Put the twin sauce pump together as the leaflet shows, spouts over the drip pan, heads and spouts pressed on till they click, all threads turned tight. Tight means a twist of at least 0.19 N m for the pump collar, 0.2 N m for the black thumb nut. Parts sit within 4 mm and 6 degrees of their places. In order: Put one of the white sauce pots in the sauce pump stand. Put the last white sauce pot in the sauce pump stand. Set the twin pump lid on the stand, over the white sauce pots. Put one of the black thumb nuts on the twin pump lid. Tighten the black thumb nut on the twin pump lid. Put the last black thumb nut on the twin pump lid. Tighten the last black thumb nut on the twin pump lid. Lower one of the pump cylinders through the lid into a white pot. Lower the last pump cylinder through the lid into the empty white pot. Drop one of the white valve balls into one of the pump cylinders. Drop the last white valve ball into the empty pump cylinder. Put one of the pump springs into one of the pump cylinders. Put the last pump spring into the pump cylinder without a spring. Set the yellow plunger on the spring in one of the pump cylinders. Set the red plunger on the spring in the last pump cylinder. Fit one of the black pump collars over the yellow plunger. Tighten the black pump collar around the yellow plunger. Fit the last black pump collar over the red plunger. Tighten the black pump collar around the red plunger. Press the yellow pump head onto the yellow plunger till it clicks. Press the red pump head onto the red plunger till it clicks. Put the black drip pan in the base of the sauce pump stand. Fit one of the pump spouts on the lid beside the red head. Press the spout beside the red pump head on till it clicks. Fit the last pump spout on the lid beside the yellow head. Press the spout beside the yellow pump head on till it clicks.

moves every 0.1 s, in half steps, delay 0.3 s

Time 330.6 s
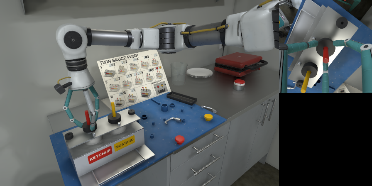C526 R450590379500600500451500587041t500473698i523514698m476514699e526529423

R498498496499630498500
R499498498500630500500
R499498498500628500500t500516496i475486492m528485490
R499498498500628500500
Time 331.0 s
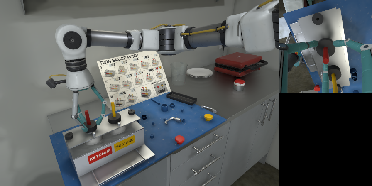C526 R450590379500600500530500595041t500474698i523514698m476515699e526531423

R500498500498628501500
R500498500498630501500
R500498500498630501500
R500498500500630500500
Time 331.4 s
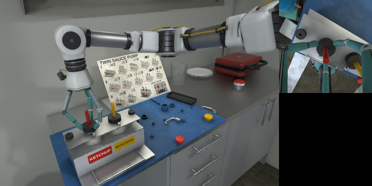C526 R449590379500600500590500543041t500474698i523514698m476515699e525532422

R502498499500628500500
R502498499500628500500
R502498499498628501500
R504498500501630502500
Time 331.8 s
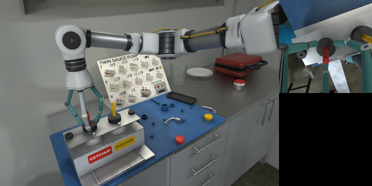C526 R449590379500600500593500464041t500474698i524514698m476515699e526534421

R504498500501630502500
R504498498501628502500
R504498498500628500500e503504501
R504498498500628500500
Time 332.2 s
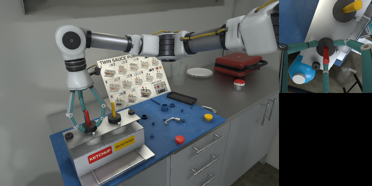C526 R449590379500600500537500407041t500474698i524514698m477514699e526536421

R503498496500630500500e504500503
R504498496501622502500
R504498496501584502500
hold
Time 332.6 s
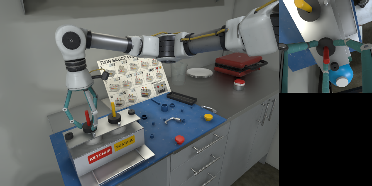C526 R450591379501600500458500409041t500473699i524514698m477514699e526537420

R503498496
hold
hold
R503498496502492499500t500509498i487494497m514493496
